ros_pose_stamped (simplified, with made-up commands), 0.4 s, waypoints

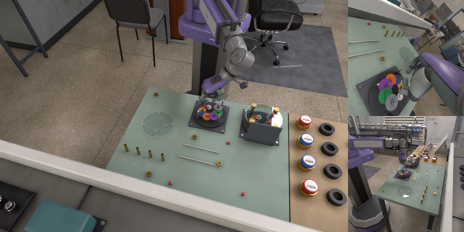R 511 287 125, -1 0 -100, 66 -75 0, 1, tips 17 33 104, 18 62 104, 7 36 86, -9 31 78, -18 31 69. Base. Camera 1145 537 852, -52 -37 -77, -54 84 -4
pose: {position: {x: 0.5108, y: 0.2868, z: 0.1246}, orientation: {x: 0.936, y: 0.352, z: -0.003, w: 0.000}}
gripper: {position: 0.0008}
thumb: {thumb_x: 0.0174, thumb_y: 0.0333, thumb_z: 0.1039}
index: {index_x: 0.0183, index_y: 0.0621, index_z: 0.1044}
middle: {middle_x: 0.0067, middle_y: 0.0361, middle_z: 0.0856}
ring: {ring_x: -0.0087, ring_y: 0.0311, ring_z: 0.0779}
little: {little_x: -0.0179, little_y: 0.0313, little_z: 0.0691}
base: {forward: 0.0000, left: 0.0000, turn_left: 0.000}

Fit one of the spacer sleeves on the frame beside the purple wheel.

pose: {position: {x: 0.6613, y: 0.2278, z: 0.1265}, orientation: {x: 0.817, y: 0.577, z: 0.001, w: 0.001}}
gripper: {position: 0.0004}
thumb: {thumb_x: 0.0172, thumb_y: 0.0327, thumb_z: 0.1039}
index: {index_x: 0.0182, index_y: 0.0619, index_z: 0.1050}
middle: {middle_x: 0.0067, middle_y: 0.0363, middle_z: 0.0858}
ring: {ring_x: -0.0085, ring_y: 0.0308, ring_z: 0.0771}
little: {little_x: -0.0177, little_y: 0.0318, little_z: 0.0701}
